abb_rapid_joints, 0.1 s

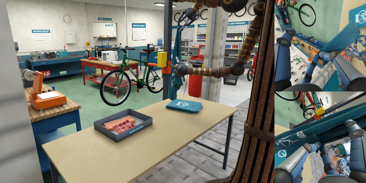R joints 4 11 -44 86 105 93 -24, 693 -178 465, 61 -78 -14, -71 -62 34, 0, tips 0 -11 182, 115 0 177, 0 8 183, -115 0 177. L joints -5 104 -91 86 59 -96 134, 748 -226 862, 70 10 -71, -47 -68 -56, 1, tips 0 7 178, 115 0 177, 4 -13 179, -115 0 177. Torso joints 774. Base. Camera -354 1295 789, 72 -63 -29, -66 -75 -3
T_ROB_R: MoveAbsJ [3.8,10.7,-43.8,86.5,105.1,92.5,-24.0], vmax, fine, tool0;
T_ROB_R: g_MoveTo 0.0;
T_ROB_R: Set_thumb [0.0,-10.5,181.7];
T_ROB_R: Set_index [115.3,0.0,177.0];
T_ROB_R: Set_middle [0.4,7.7,182.8];
T_ROB_R: Set_ring [-115.4,0.0,177.3];
T_ROB_L: MoveAbsJ [-5.1,103.6,-91.1,86.1,58.7,-96.3,133.6], vmax, fine, tool0;
T_ROB_L: g_MoveTo 0.5;
T_ROB_L: Set_thumb [0.0,6.9,177.7];
T_ROB_L: Set_index [115.0,0.0,177.2];
T_ROB_L: Set_middle [4.2,-13.2,179.4];
T_ROB_L: Set_ring [-115.5,0.3,176.6];
Set_torso [773.6];
Set_base [0.0,0.0,0.0];

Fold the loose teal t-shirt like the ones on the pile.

T_ROB_R: MoveAbsJ [10.2,12.1,-52.0,86.6,107.1,94.4,-23.5], vmax, fine, tool0;
T_ROB_R: Set_thumb [0.0,25.5,155.0];
T_ROB_R: Set_index [115.4,0.0,176.9];
T_ROB_R: Set_middle [0.3,-44.2,141.7];
T_ROB_R: Set_ring [-115.2,0.0,177.5];
T_ROB_L: MoveAbsJ [-5.1,103.6,-91.1,86.1,58.7,-96.4,133.6], vmax, fine, tool0;
T_ROB_L: Set_thumb [0.0,-21.0,156.6];
T_ROB_L: Set_index [115.1,0.0,177.1];
T_ROB_L: Set_middle [0.2,29.1,145.1];
T_ROB_L: Set_ring [-115.1,0.3,176.8];
